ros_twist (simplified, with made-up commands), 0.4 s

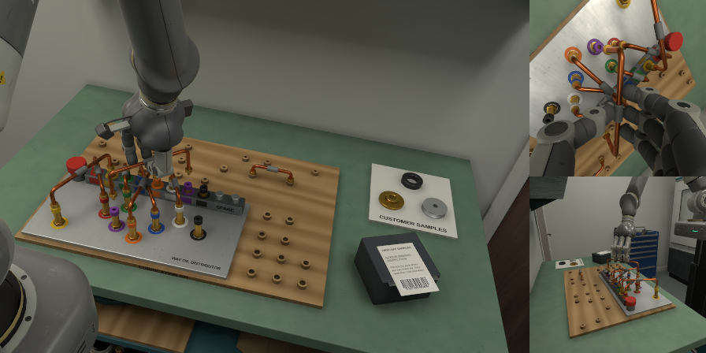R 526 24 167, 24 25 -94, 63 69 35, 8, tips 0 -15 176, 30 13 178, 0 16 178, -30 13 178. Base. Camera -120 -318 758, 75 13 -65, 25 -96 9

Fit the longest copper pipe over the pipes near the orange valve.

twist: {linear: {x: -0.012, y: -0.008, z: -0.023}, angular: {x: 0.00, y: 0.01, z: 0.04}}
gripper: {position: 0.000}
thumb: {thumb_x: 0.000, thumb_y: 0.000, thumb_z: 0.000}
index: {index_x: 0.000, index_y: 0.000, index_z: 0.000}
middle: {middle_x: 0.000, middle_y: 0.000, middle_z: 0.000}
ring: {ring_x: 0.000, ring_y: 0.000, ring_z: 0.000}
cmd_vel: {linear: {x: 0.000, y: 0.000}, angular: {z: 0.000}}
